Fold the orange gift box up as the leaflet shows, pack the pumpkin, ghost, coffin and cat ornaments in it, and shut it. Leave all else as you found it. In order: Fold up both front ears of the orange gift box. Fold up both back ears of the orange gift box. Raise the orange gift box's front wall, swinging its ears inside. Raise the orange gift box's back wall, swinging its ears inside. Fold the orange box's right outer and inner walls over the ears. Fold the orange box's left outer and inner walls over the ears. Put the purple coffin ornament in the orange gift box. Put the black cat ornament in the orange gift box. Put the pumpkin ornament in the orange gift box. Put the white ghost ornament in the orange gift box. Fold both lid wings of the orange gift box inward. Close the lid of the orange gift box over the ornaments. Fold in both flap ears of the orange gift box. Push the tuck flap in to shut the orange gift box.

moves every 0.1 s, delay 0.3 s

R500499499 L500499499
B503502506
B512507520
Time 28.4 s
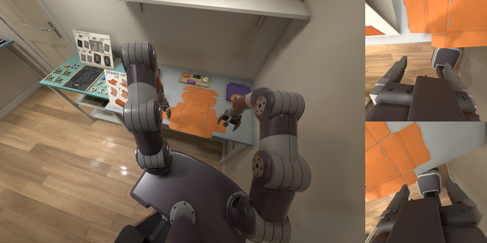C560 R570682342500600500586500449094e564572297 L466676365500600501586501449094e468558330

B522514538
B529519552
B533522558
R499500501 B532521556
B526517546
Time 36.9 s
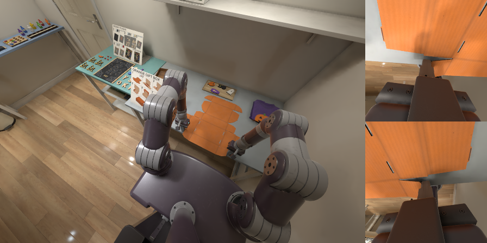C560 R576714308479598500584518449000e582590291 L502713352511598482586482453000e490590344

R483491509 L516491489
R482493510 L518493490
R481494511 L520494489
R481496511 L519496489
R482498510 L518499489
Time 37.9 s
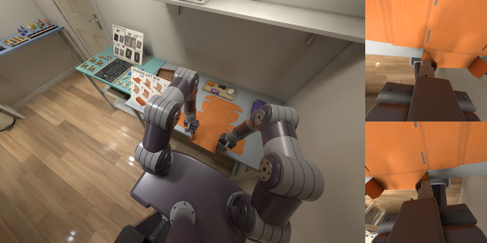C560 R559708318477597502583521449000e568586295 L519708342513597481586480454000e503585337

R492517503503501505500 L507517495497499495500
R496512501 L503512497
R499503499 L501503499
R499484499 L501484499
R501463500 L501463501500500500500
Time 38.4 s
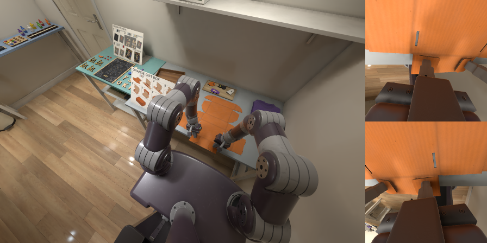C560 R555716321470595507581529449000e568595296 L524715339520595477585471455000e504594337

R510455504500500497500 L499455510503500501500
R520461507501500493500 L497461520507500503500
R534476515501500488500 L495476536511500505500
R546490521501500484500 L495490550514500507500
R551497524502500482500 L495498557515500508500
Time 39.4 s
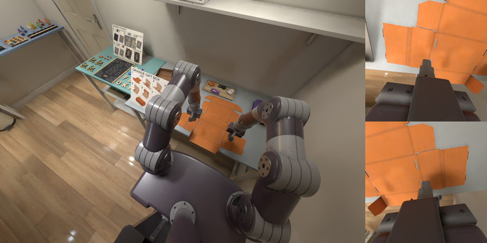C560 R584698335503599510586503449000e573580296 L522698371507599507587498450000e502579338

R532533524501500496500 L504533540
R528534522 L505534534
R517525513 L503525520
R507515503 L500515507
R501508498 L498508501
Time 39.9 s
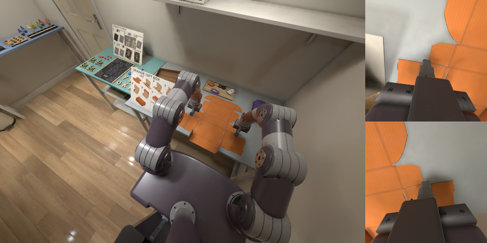C560 R602712347513598511586494449000e580599302 L523712394502599517587507451000e504599346

R500506498 L498506499
hold
hold
R497501503 L503502498
R493501506 L507501498
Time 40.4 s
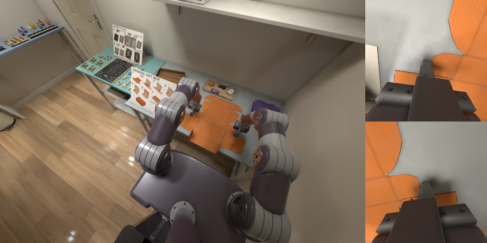C560 R604717349514598512586494449000e582605304 L524717397503598519587507451000e505605349

R492501506 L508501497
R495500503 L506501497
R496498502 L505498497
R496495502 L505495497
R495489502 L505490497
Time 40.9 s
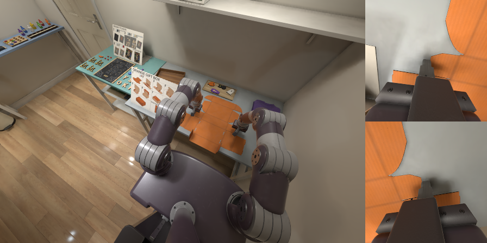C560 R603717351515598511586493449000e580605304 L526717396502598519587508451000e506605348

R493485503501500501500 L505485495
R492484503 L507484494
R491484504 L509485494
R491487505 L509488494
R492489504 L508490494499500498500
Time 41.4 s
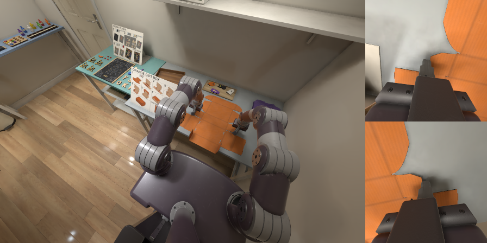C560 R602712351516598511586492449000e579601304 L526711395501598519587509451000e506600346

R498492500503500505500 L502492498497501495500
R505494496504499508500 L495494502495501493500
R512504493505499507500 L489504506496501492500
R513514493505499506500 L488514506497501493500
R508522494503499506500 L492522503497501494500
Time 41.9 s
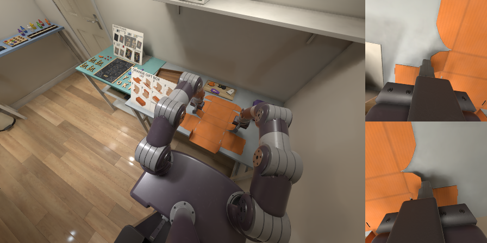C560 R600707351510599514586498449000e580596302 L527706395506599516587502450000e504595346

R503522498502499505500 L498522502498501495500
R501514500 L500514501
L500503499500500499500
R499499498501500500500
hold
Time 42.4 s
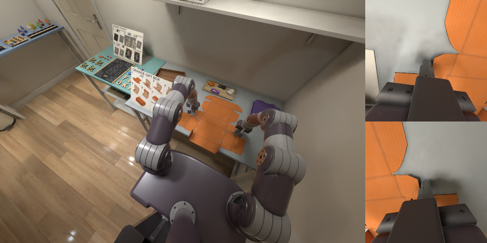C560 R604716350501598519587508451000e586604300 L524716397516598511585492449000e499605350

R500499499
hold
hold
R496500502501500502500 L504501497499501498500
R492500504502499504500 L508501495498501496500
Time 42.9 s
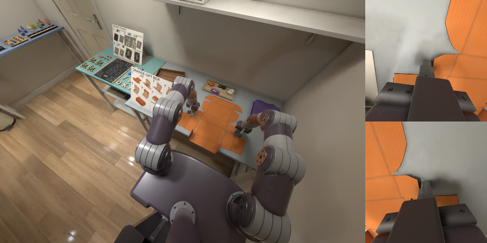C560 R604716350501598520587509451000e586604301 L524715397516598511585492449000e499605350

R491494504504498506500 L509494494496501494500
R491486503505498508500 L509486495495502492500
R490483504503499506500 L510483493497502494500
R488485506 L512485492
R485489508 L515488491499500499500
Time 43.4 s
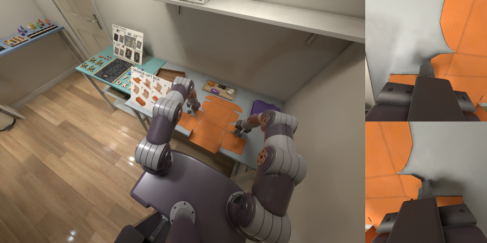C560 R601714352493597525586518453000e587602299 L527713396524597506583482448000e498604350

R483491509 L517491489
R481493509 L517493488
R480493508 L517494486
R479496508 L518496486
R481498509 L518498488
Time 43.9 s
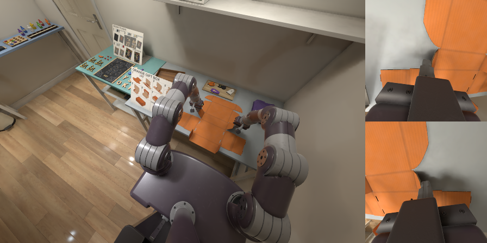C560 R594707356491596525586520453000e583598300 L535707391526596504583480448000e501598347

R482502509 L517502489
R482506509501500501500 L517506489
R484511508502499503500 L516511490498501498500
R487515507503499505500 L514515491497501495500
R490517505503499505500 L510516494498501494500
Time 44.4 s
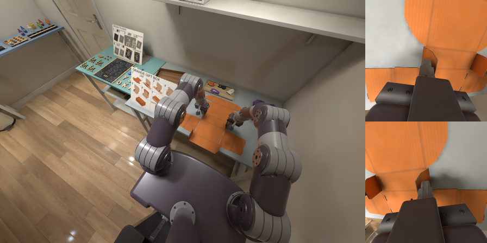C560 R584708361490596525586521453000e576599304 L544707385526596504583480448000e508598344

R493517503503499504500 L506516495498501495500
R496512501 L503512497
R499503499501499501517 L501503498500501499517
R499484499500492499500 L500485498501508501500
R499464499499485497530 L499465498501515502530
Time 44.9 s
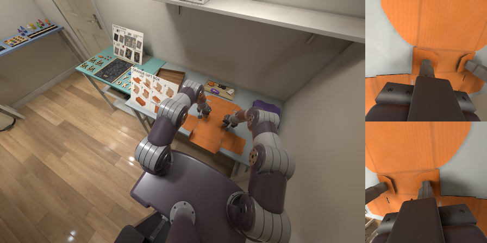C560 R579715365484594529585528456000e576608305 L549715383533594500580471447000e509606345

R499458499499482495500 L498457498501518503500
R497464496499482495508 L494461493501519503507
R494476494498481495500 L489474487501519503500
R492487493498481496507 L486486483501519503506
R490495493498481496500 L484494480501519503500
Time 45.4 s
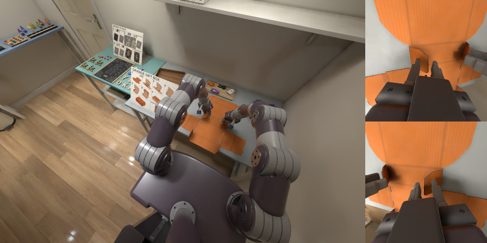C560 R578701364483595524595523478038e575596303 L548700381529595494565475429037e508594343

R490498493499481496507 L482497479501519503506
R490499492499482495500 L482497479501519503500
R489499492499482495507 L482497478501519503506
R489499492498482496500e495501500 L482497478501519503500e500488497
R490500491498482496507 L482498478501519503505
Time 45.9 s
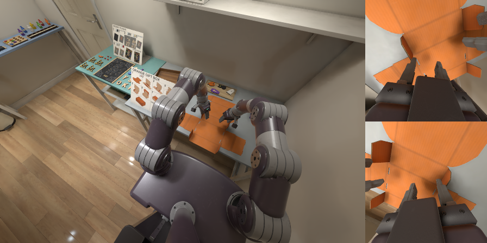C560 R573698361484597515598515512052e571593303 L540696371521597487538480410049e506587340

R490500492499481495500 L482498479501519503500
R490500492499481495507 L482498479501519503506
R489499493499482496500 L483497479501519503500
R489500492499482496507 L483498478502518503506
R490500492499482496500 L483498478502518503500
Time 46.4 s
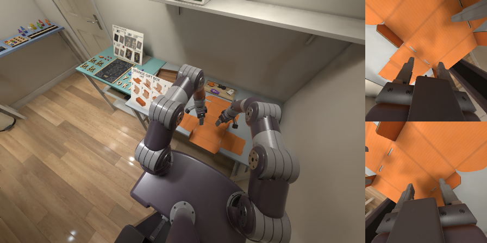C560 R567699357488599508589507545073e566593304 L530697360511598484505484401066e505581337

R490500492499482495507 L482497478501519504506
R490501492499482495500 L482497479501519504500
R489503492498482496507 L483498479501518503506
R487509492498482496500 L483500478501518503500
R486517492499483496500 L484504480501517503500
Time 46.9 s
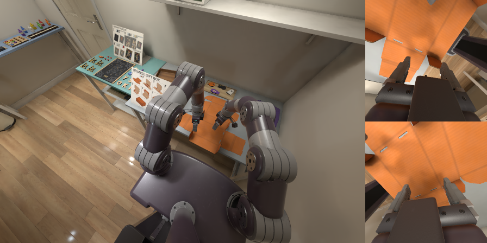C560 R562700353495600503569502572087e561592304 L521696349500599486472486405078e505576333

R487532493500489497500 L489522487501512502500
R488543494e492531512 L495540494500505501500e506516505
R493536497 L499541497
R498522498 L500530499
R500511499 L500514498
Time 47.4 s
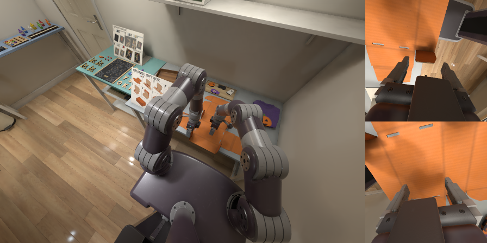C560 R555713351500600500551500586094e555601308 L515705342493599488450486414084e508582333

R500509497 L500503498501500500500
hold
L500500501
hold
hold
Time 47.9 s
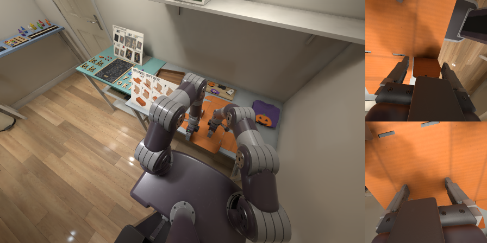C560 R555718351500600500551500586094e555606309 L515713342493599488450486414084e509589336

R499512498500499500500 L502498502
R499514498500498500500 L504498504498500501500
L504497505493500504500
L503495506489500506500
L503493506489500506500
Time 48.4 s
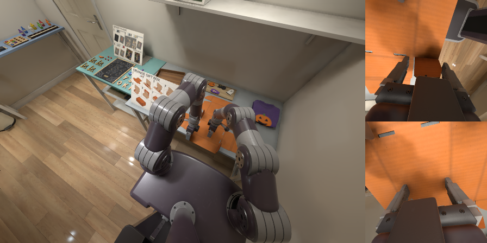C560 R555718352500600500551500586094e555606310 L515713344492599487450485415084e510590337

L504493507490500505500
L505492510494500503500
L507490513
L508489514504500498500
L509489516508500496500
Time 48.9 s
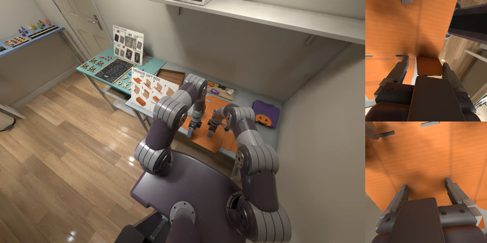C560 R555718352500600500551500586094e555606310 L517709346482594470453465419085e511593340

L510489518510500494500
L510490519509500494500
L511493520509500495500
L512495521510500495500
L513497523510500494500
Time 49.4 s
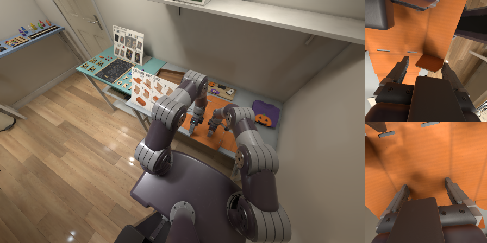C560 R555718352500600500551500586094e555606310 L521703353488597480451476416086e510587338

L513500524510500494500
L513506523510500494500
L512510520509500495500
L507510512506500497500
hold
